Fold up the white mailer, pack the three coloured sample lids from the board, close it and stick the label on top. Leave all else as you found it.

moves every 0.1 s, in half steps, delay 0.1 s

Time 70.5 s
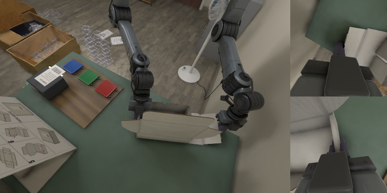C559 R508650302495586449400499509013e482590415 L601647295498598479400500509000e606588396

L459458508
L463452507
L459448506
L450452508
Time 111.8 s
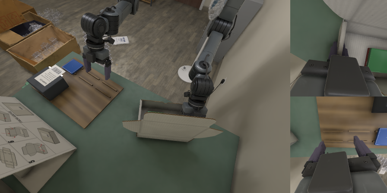C559 R454627357490597476409501542094e494591451 L566649296495585447400500509013e604591406

R408500561500510502500
R410502562500510502500e536502464
R410506562502510500500
R410512562502512500500
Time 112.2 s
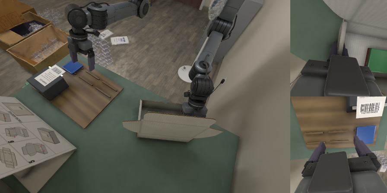C559 R433627370488597477413500549094e504591442 L566649296495585448400500509013e604591406

R417520557500510500500
R427526552500508500500
R441526539502508500500
R455524530501506502500
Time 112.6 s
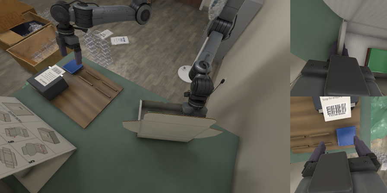C559 R417632381486597478416501555094e505591430 L566649296495585447400500509013e604591406

R473514516500504502500
R492506506500502500500
R500502502
hold
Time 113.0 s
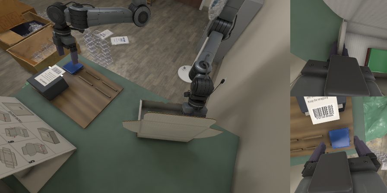C559 R413634383486597478417500556094e504591427 L566649296495585447400500509013e604591406

R500502500
R499518504502500499500
R500538506507502498500
R500548506509502496500
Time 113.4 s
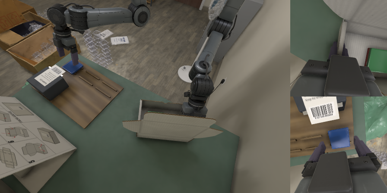C559 R413638383486597481417500556094e503591428 L566649296495585447400500509013e604591406

R501546504508500494500
R500538500505500495500
R500528500505500497500
R501522502
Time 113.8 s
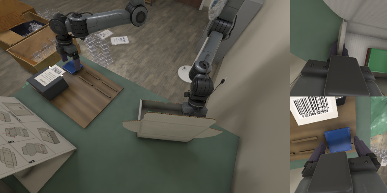C559 R413646383490598486418500557094e500592428 L566649296495585447400500509013e604591406

R501516502
R501510502
hold
hold
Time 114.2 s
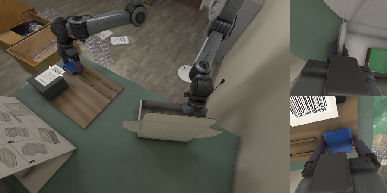C559 R413648384490598486418500557094e501592427 L566649296495585447400500509013e604591406

R500500502500500500476
hold
hold
hold
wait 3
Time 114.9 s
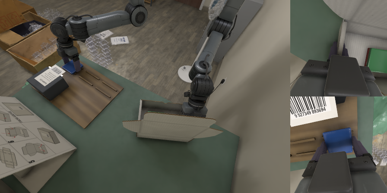C559 R413648384490598486418500557082e501592427 L566649296495585447400500509013e604591406

hold
R507470498500498500500
R512440493
R522422487500498500500e473502551
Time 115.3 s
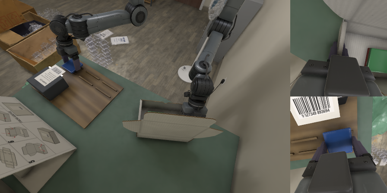C559 R414642383490598486417499556081e500592431 L566649296495585447400500509013e604591406

R534418480500496500500e467502558
R554434464500494498500
R572456452500494498500
R584478445
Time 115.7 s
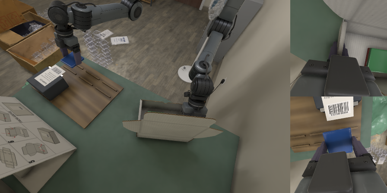C559 R426627375490598486415499553081e493592444 L566649296495585448400500509013e604591406

R587494442499496498500
R588500440499496498500
R588502440500496500500
R588502440500496500500
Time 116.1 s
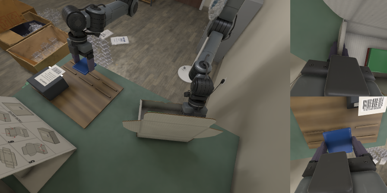C559 R445627362490598486414499551081e486591449 L566649296495585447400500509013e604591406

R589500440499496498500
R590500438499496498500
R588500438500494500500
R586498439500490500500
